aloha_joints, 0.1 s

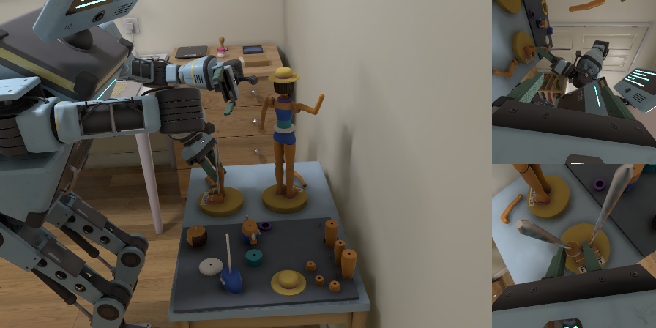R joints 124 -3 -114 108 60 -90 135, 442 30 92, 54 -18 -83, -32 -95 0, 31. L joints 53 61 -21 97 149 -81 -5, 442 271 243, -12 -99 -6, -22 -4 97, 110. Torso joints 351. Base. Camera 595 -1066 741, -6 87 -49, 100 4 -5
[0.931, 1.067, -0.374, 1.693, 2.604, -1.408, -0.095, 1.00, 2.169, -0.060, -1.982, 1.877, 1.049, -1.573, 2.363, 0.28, 0.351, 0.000, 0.000, 0.000]

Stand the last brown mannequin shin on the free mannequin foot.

[0.931, 1.067, -0.374, 1.693, 2.604, -1.408, -0.095, 1.00, 2.171, -0.065, -1.974, 1.885, 1.055, -1.583, 2.370, 0.28, 0.351, 0.000, 0.000, 0.000]
